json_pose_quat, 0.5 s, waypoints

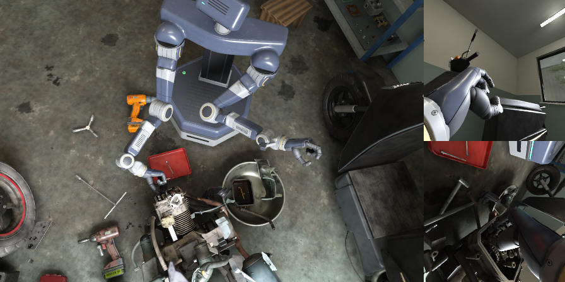R 643 -96 290, 70 58 -43, -72 57 -40, 7, tips 15 35 125, 24 55 126, 6 57 125, -10 40 66, -22 39 60. L 453 484 677, 66 75 4, 41 -32 -86, 12, tips 18 -28 106, 17 -66 108, 6 -43 74, -10 -40 66, -22 -39 60. Base. Camera 881 62 1641, -38 1 -92, -24 97 11
{"right": {"position": [0.643, -0.096, 0.290], "rotation": [0.530, -0.461, 0.709, 0.061], "gripper": 0.007, "thumb": [0.015, 0.035, 0.125], "index": [0.024, 0.055, 0.126], "middle": [0.006, 0.057, 0.125], "ring": [-0.010, 0.040, 0.066], "little": [-0.022, 0.039, 0.060]}, "left": {"position": [0.453, 0.484, 0.677], "rotation": [0.582, -0.691, 0.063, -0.424], "gripper": 0.012, "thumb": [0.018, -0.028, 0.106], "index": [0.017, -0.066, 0.108], "middle": [0.006, -0.043, 0.074], "ring": [-0.010, -0.040, 0.066], "little": [-0.022, -0.039, 0.060]}, "base": [0.000, 0.000, 0.000]}

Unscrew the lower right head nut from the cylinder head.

{"right": {"position": [0.643, -0.095, 0.290], "gripper": 0.000, "thumb": [0.016, 0.048, 0.121], "index": [0.023, 0.050, 0.123], "middle": [0.006, 0.049, 0.123], "ring": [-0.010, 0.040, 0.061], "little": [-0.020, 0.039, 0.055]}, "left": {"gripper": 0.013, "thumb": [0.018, -0.027, 0.106], "index": [0.017, -0.067, 0.108], "middle": [0.006, -0.044, 0.073]}}
